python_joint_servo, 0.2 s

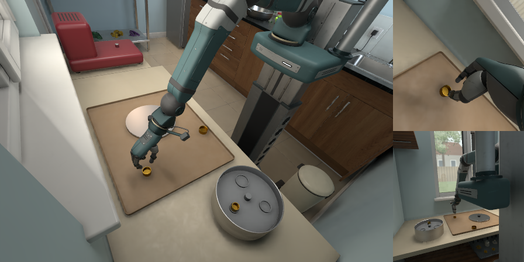R joints -5 73 79 -9 0, 705 77 70, 0 0 -100, 100 9 0, 15, tips 15 26 124, 15 68 126, 7 43 74. Torso joints 827. Base. Camera 815 434 626, -46 -53 -71, -83 54 14
arm.servo_j([-0.095, 1.278, 1.373, -0.156, 0.003])
arm.gripper.move(0.015)
arm.move_thumb(0.015, 0.026, 0.124)
arm.move_index(0.015, 0.068, 0.126)
arm.move_middle(0.007, 0.043, 0.074)
torso.move(0.827)
base.move(0.000, 0.000, 0.000)

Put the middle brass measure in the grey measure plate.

arm.servo_j([-0.096, 1.283, 1.370, -0.159, 0.003])
arm.gripper.move(0.023)
arm.move_thumb(0.015, 0.020, 0.124)
arm.move_index(0.015, 0.073, 0.126)
